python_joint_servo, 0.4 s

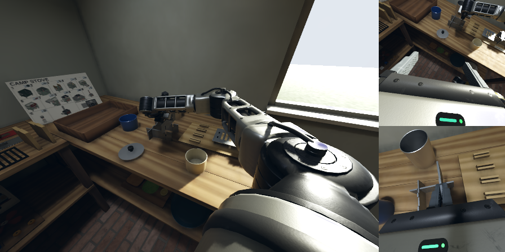R joints 84 51 -92 77 -141 91 101, 568 -478 876, 25 -71 -66, -94 -33 0, 5. L joints 76 50 -28 138 -87 87 30, 342 99 1108, 49 -62 -61, -81 -59 -5, 110. Torso joints 321. Base. Head -51 33. Camera 96 -70 1215, 53 -66 -54, -78 -62 0
right.servo_j([1.464, 0.889, -1.608, 1.351, -2.454, 1.580, 1.756])
right.gripper.move(0.005)
left.servo_j([1.327, 0.866, -0.486, 2.402, -1.517, 1.527, 0.518])
left.gripper.move(0.110)
torso.move(0.321)
base.move(0.000, 0.000, 0.000)
head.move(-0.896, 0.569)

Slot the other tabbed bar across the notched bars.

right.servo_j([1.423, 0.879, -1.615, 1.336, -2.472, 1.550, 1.788])
right.gripper.move(0.000)
left.servo_j([1.327, 0.868, -0.485, 2.403, -1.516, 1.526, 0.518])
